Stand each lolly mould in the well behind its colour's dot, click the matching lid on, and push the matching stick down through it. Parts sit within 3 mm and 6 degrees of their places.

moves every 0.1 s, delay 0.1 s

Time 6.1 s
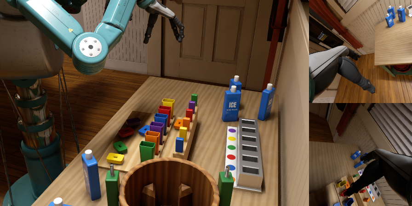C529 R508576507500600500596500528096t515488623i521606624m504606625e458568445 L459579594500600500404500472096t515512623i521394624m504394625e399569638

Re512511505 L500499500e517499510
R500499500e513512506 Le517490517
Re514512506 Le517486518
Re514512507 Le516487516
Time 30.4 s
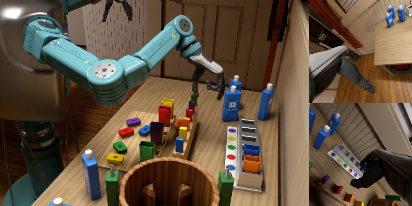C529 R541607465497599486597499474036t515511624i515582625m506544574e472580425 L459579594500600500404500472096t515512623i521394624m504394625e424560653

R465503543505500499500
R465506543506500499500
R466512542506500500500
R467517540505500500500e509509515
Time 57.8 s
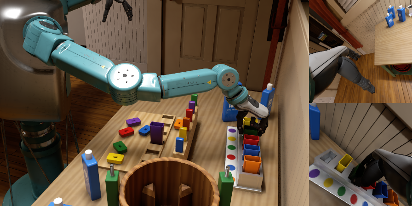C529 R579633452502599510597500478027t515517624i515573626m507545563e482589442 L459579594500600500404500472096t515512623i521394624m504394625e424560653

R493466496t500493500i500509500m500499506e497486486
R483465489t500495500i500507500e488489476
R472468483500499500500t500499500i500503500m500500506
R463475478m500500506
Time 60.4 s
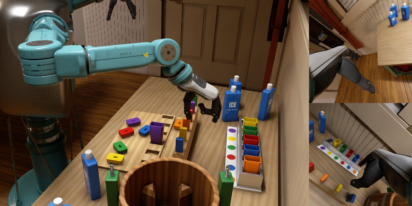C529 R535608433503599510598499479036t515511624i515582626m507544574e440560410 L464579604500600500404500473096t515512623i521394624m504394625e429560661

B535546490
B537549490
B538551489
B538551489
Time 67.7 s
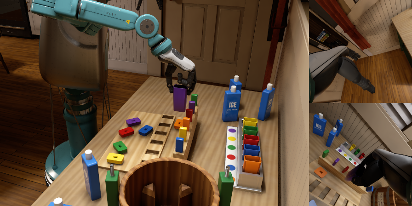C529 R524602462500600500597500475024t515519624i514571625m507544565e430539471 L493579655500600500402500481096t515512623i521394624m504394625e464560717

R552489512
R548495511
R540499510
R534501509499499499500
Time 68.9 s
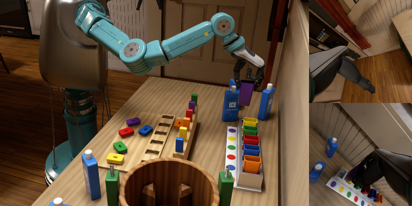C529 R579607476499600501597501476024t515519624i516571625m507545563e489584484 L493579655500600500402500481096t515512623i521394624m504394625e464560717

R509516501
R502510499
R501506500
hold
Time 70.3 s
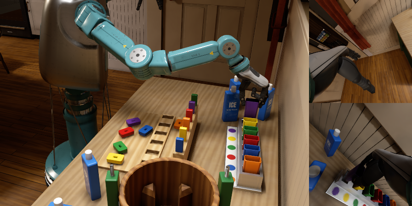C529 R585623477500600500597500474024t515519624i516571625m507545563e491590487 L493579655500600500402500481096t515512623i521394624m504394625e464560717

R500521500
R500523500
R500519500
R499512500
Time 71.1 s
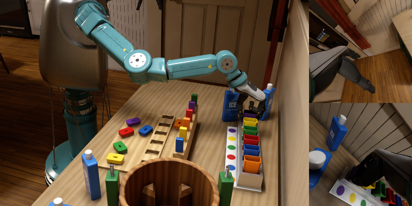C529 R585635477500600500597500474024t515519624i515571625m507545563e489595488 L493579655500600500402500481096t515512623i521394624m504394625e464560717

Rt500504500i500496500
Rt500499500i500501500
Rt500499500i500501500
Rt500498500i500502500
Rt500498500i500502500
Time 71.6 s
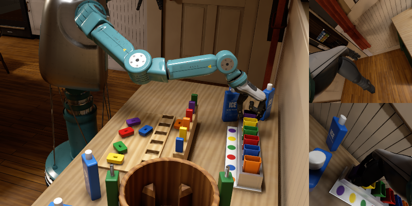C529 R585635477500600500597500474027t515517624i515573625m507545563e489595488 L493579655500600500402500481096t515512623i521394624m504394625e464560717

Rt500494500i500506500m500500502
Rt500492500i500510500m500499506
Rt500494500
Rm500500506
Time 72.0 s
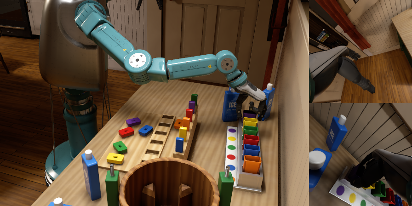C529 R585635477500600500597500474036t515511624i515581625m507544566e489595488 L493579655500600500402500481096t515512623i521394624m504394625e464560717

Rm499500506
hold
hold
Rm500500502
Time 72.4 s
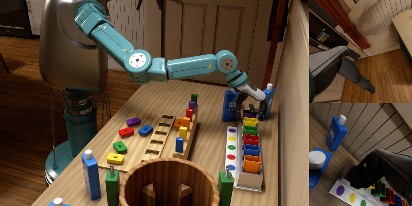C529 R585635477500600500597500474040t515509624i515584625m506544573e489595488 L493579655500600500402500481096t515512623i521394624m504394625e464560717

R500498500
R500488500
R499476500
R496467500
R489463501500498501500
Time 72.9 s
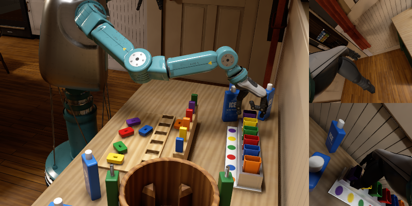C529 R584630477500600500597500474040t515509624i515584625m506544575e490593488 L493579655500600500402500481096t515512623i521394624m504394625e464560717

R474466503501495501500
R460472504501492500500e463485467
R453481505500491500500
R453487505500491500500e450461465
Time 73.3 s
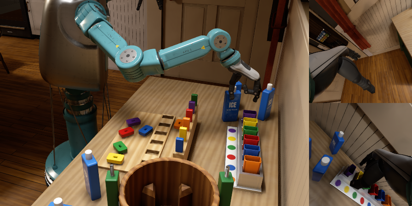C529 R574616478500600500598500480040t515509624i515584625m506544575e481588479 L493579655500600500402500481096t515512623i521394624m504394625e464560717

R456493506500491501500e449434470
R460497508501491501500e458413484
R463500507502492501500
R460501506502492501500
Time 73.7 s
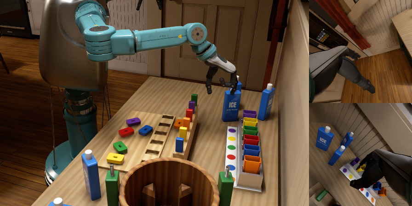C529 R555612481500600499600500494040t515509624i515584625m506544575e460562467 L493579655500600500402500481096t515512623i521394624m504394625e464561717

R451503504501491500500
R444506505501491500500
R443508506501490500500
R444511506501489500500
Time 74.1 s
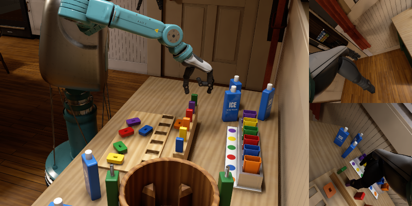C529 R536614483500600499600500507040t515509624i515584625m506544575e445539470 L493579655500600500402500481096t515512623i521394624m504394625e464561717

R445513506501489501500
R445515506501490501500
R446516506500490501500
R447519506500490500500
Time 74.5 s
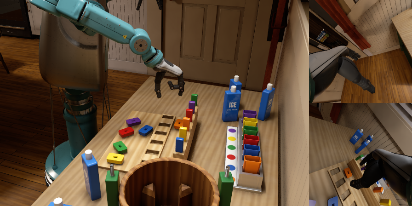C529 R512619486500600500598500522040t515509624i515584625m506544575e426536473 L493579655500600500402500481096t515512623i521394624m504394625e464561717

R448522506500490500500
R453526506500490501500
R461531505500492501500
R474530503501495501500
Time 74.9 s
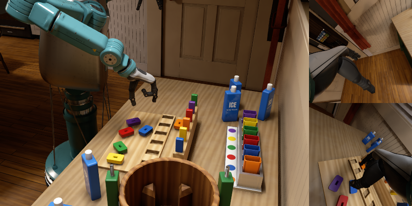C529 R490628488501600499593500536040t515509624i515584625m506544575e407543477 L493579655500600500402500481096t515512623i521394624m504394625e464561717

R487524501
R496516500500499501500
R499509500
R500504500
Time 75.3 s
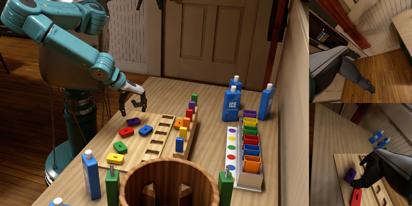C529 R483638489500600500591500541040t515509624i515584625m506544575e404548477 L493579655500600500402500481096t515512623i521394624m504394625e464561717

hold
hold
hold
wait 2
R500511501
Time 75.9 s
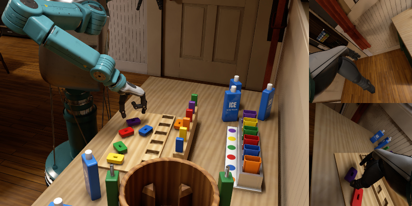C529 R483639489500600500591500541040t515509624i515584625m506544575e405548476 L493579655500600500402500481096t515512623i521394624m504394625e464561717

R499521501
R500523500
R500518500
R500510500
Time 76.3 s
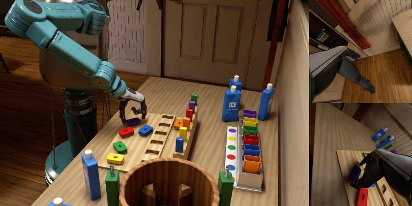C529 R482646490500600500591500541040t515509624i515584625m506544575e408551474 L493579655500600500402500481096t515512623i521394624m504394625e464561717

hold
hold
hold
Rt500505500i500495500
hold
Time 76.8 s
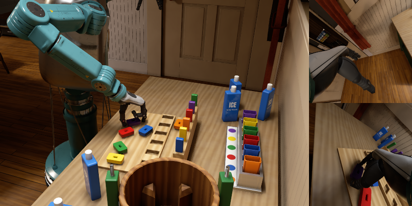C529 R482649490500600500591500541039t515509624i515584625m506544575e409552473 L493579655500600500402500481096t515512623i521394624m504394625e464561717

Ri500495500
Rt500504500i500495500
Ri500495500
Rt500503500i500495500
hold
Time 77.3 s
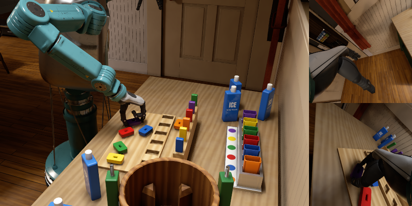C529 R482649490500600500591500541030t515515625i515576626m506544575e410552473 L493579655500600500402500481096t515512623i521394624m504394625e464561717

Rt501512498i501488498m500500497
Rt502521496i502480495
Rt502524495i503478494m500500497
R501494500t502525495i503476494m500500497
R502483500m500500497
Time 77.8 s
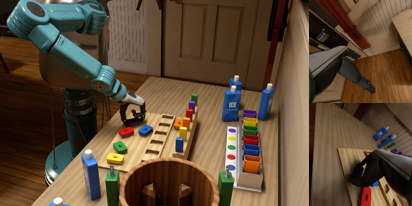C529 R482649490500600500591500541028t515516624i516574625m506544571e410552473 L493579655500600500402500481096t515512623i521394624m504394625e464561717

R510473499500502500500m500500497
R522465497500504500500m500500497
R534464496500506500500
R541467495500507500500m500500497
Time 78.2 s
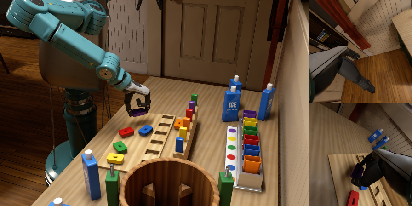C529 R489636489500600500593500537028t515516624i516574625m506544568e409546474 L493579655500600500402500481096t515512623i521394624m504394625e464561717

R544471495500508499500e535480495
R546474495500509499500m500500497
R548476494500509499500
R549477494500509499500
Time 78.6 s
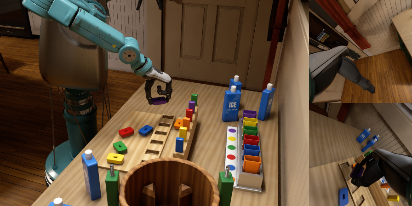C529 R508624487499600500597501525028t515516624i516574625m506544564e424538473 L493579655500600500402500481096t515512623i521394624m504394625e464560717

R550478494500509499500m500501499
R550480494500509500500
R551482493500510500500
R551483493500510499500
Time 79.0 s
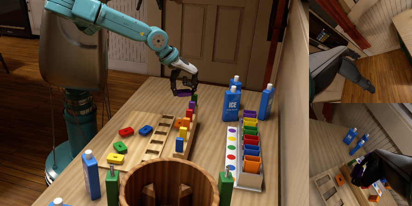C529 R530615484499600500599501512028t515516624i516574625m506545563e439538470 L493579655500600500402500481096t515512623i521394624m504394625e464560717

R550485494500509499500
R550487494499509499500
R547490494499508499500e537563495
R541494493499508499500e541583503
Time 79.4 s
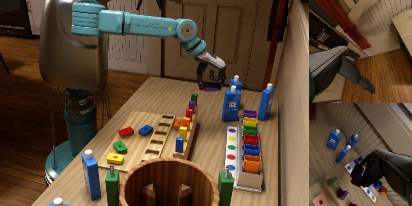C529 R551609482499600500600501498028t515516624i516574625m506545563e455551467 L493579655500600500402500481096t515512623i521394624m504394625e464560717

R538497493499508499500e544578515
R541499494499508499500
R548503496499508499500
R549509497498508499500
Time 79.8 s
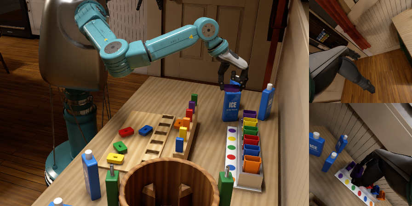C529 R568608479500600502599501486028t515516624i516574625m506545563e473581473 L493579655500600500402500481096t515512623i521394624m504394625e464560717

R542518497498507500500
R531521497498505499500
R517518498
R506512499
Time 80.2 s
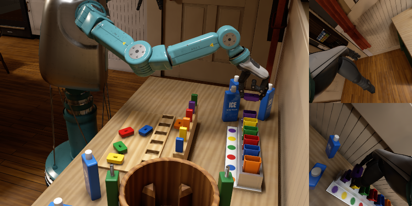C529 R584616478499600502597501476028t515516624i516574625m506545563e491587486 L493579655500600500402500481096t515512623i521394624m504394625e464560717

R502507500
R501503500
hold
hold
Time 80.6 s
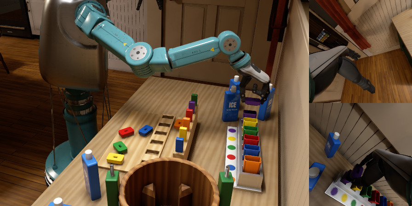C529 R585619477500600500597500477028t515516624i516574625m506545563e491588487 L493579655500600500402500481096t515512623i521394624m504394625e464560717

hold
Rt503525494i502477494
hold
hold
R499510500
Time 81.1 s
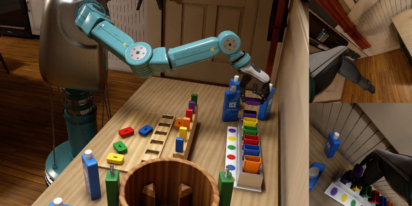C529 R585619477500600500597500477028t516517624i516574625m506545563e491588487 L493579655500600500402500481096t515512623i521394624m504394625e464560717

R499520499
R499521499
R500515500
R500511501
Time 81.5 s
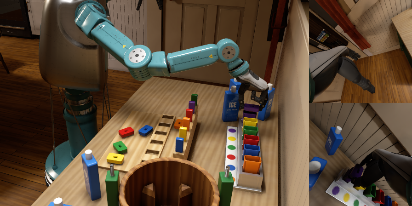C529 R584626477500600500597500477028t516517624i515574625m506545563e490590487 L493579655500600500402500481096t515512623i521394624m504394625e464560718

R500509500
R500509500
R500510500
R500511499
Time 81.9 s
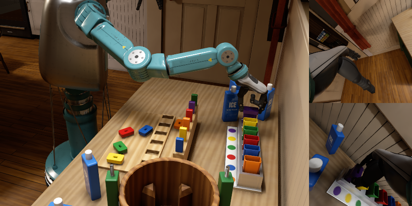C529 R584629477501600500597499477028t516517624i515574625m506545563e489592487 L493579656500600500402500481096t515512623i521394624m504394625e464560717

hold
hold
hold
R500501500
R500493500
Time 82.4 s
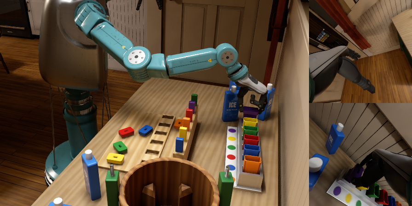C529 R585629477501600500597499477028t516516624i515574625m506545563e489592487 L493579656500600500402500481096t515512623i521394624m504394625e464560718

R500487499
R500483499
R500489500
hold
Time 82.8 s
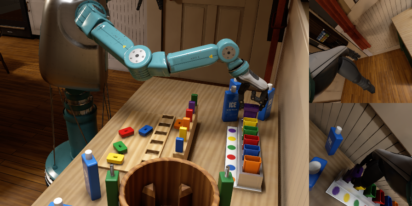C529 R584624477500600500597500477028t516516624i515574625m506545563e490590487 L493579655500600500402500481096t515512623i521394624m504394625e464560717

R500500500
hold
R499501500
R500507500t501525495
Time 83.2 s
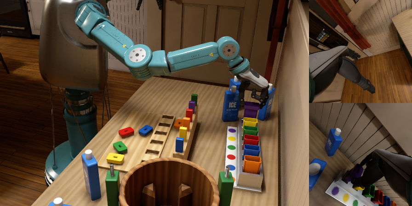C529 R585624477500600500597500477028t516516624i515574625m506545563e490590487 L493579655500600500402500481096t515512623i521394624m504394625e464560717

R500513500
R500514500
R500510500
R500506500
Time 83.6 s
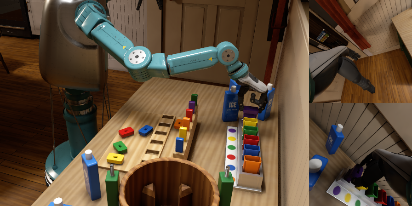C529 R584628477500600500597500477028t516516624i515574625m506545563e490592487 L493579655500600500402500481096t515512623i521394624m504394625e464560717

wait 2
R500501500t501519497i502483497
R500500500t500507499i500494499
Rt500499500i500501500
R500498500t500499500i500501500
R500489500t500498500i500501500
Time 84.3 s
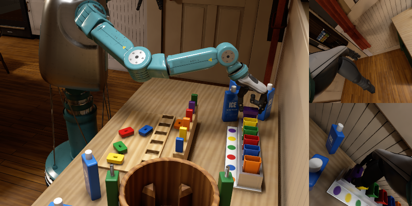C529 R584629477500600500597500477030t515515624i515575625m506545563e489592487 L493579655500600500402500481096t515512623i521394624m504394625e464560718

R498477499t500498500i500502500
R488468495t500495500i500505500m500500502
R476466491t500494500i500508500m500499506
R463473486t500496500i500506500m500500506e465484470
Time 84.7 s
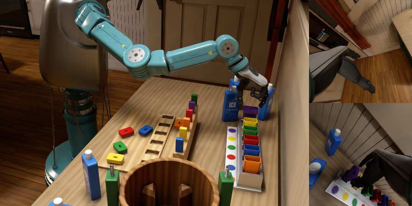C529 R582620476501600500597499477034t515512624i515578625m506545563e488589485 L493579655500600500402500481096t515512623i521394624m504394625e464560717

R454481483t500499500m500500506
R453488483m500500505
R457493486m500499505
R459497487500499501500e452416482 Le500499500
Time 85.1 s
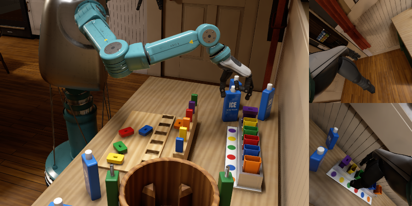C529 R565611469501600499597499476040t515509624i515584625m506544571e470580471 L493579655500600500402500481096t515512623i521394624m504394625e464560718

R456499487e457413496
R450502481502501500500
R448505480
R447507479
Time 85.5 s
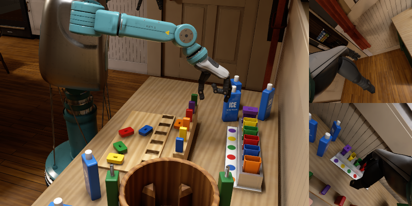C529 R546611464501600499597499478040t515509624i515584625m506543574e451547468 L493579656500600500402500481096t515512623i521394624m504394625e463560718

R447508480
R447509481
R448511481
R448512482
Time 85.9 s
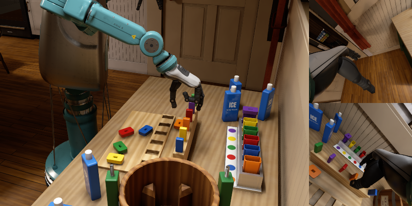C529 R523614455501600500597499477040t515509624i515584625m506543574e434537471 L493579655500600500402500481096t515512623i521394624m504394625e463560718

R449512482
R449513481
R449515481
R449516482
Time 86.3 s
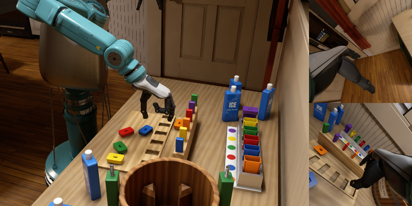C529 R501619447501600500597499477040t515509624i515584625m506543574e416541474 L493579655500600500402500481096t515512623i521394624m504394625e463560718

R450519483
R454523483
R461528486
R470530490
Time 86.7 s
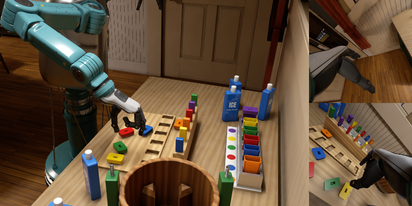C529 R480627439501600500597499477040t515509624i515584625m506543574e400551478 L493579655500600500402500481096t515512623i521394624m504394625e463560718

R483525494
R494517497
R499510499
R500505500
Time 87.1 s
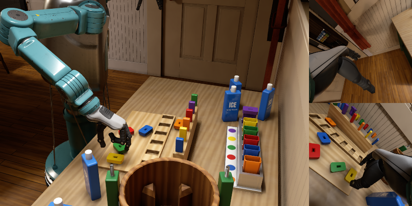C529 R472638436501600500597499477040t515509624i515584625m506543574e396560479 L493579655500600500402500481096t515512623i521394624m504394625e463560718

R500502500
hold
hold
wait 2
R501511500
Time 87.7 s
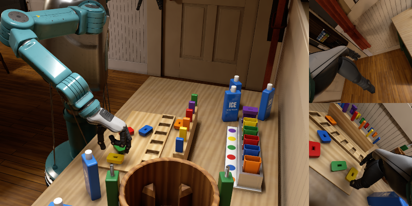C529 R472639436500600500597500477040t515509624i515584625m506543574e397560479 L493579655500600500402500481096t515512623i521394624m504394625e463560718

R502521499
R501523499
R500518500
R500510500
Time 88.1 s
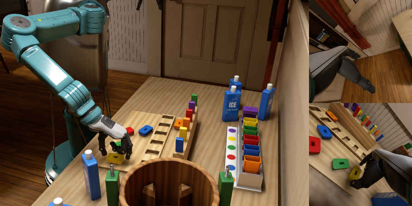C529 R472646436500600500597500477040t515509624i515584625m506543574e398564477 L493579655500600500402500481096t515512623i521394624m504394625e463560718

hold
R500501500
hold
hold
hold
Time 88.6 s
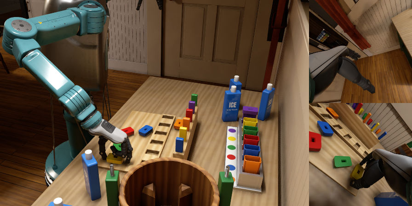C529 R472649436500600500597500477040t515509624i515584625m506543574e398566477 L493579655500600500402500481096t515512623i521394624m504394625e463560718

Rt500505500i500495500
hold
Ri500495500
Rt500504500i500495500
Ri500495500
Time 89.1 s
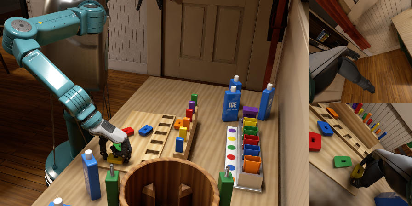C529 R472649436500600500597500477033t516513624i515579625m506543574e398566477 L493579655500600500402500481096t515512623i521394624m504394625e463560718

Rt500504500i500495500
Rt500503500i500497500
Rt500512498i501489498m500500498
Rt501521496i502480496m500500497
Rt502523495i503477494m500500497
R501494500t502524495i503475494m500500497
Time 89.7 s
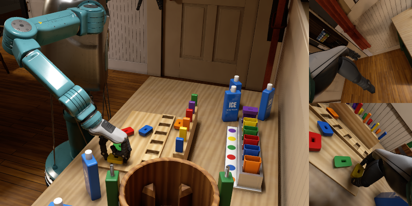C529 R472649436500600500597500477028t515517624i515575625m506543573e398566477 L493579655500600500402500481096t515512623i521394624m504394625e463560718

R502483501m500500497
R510472503500501501500m500500497
R522465506i502476494m500500497
R534465509500500500500
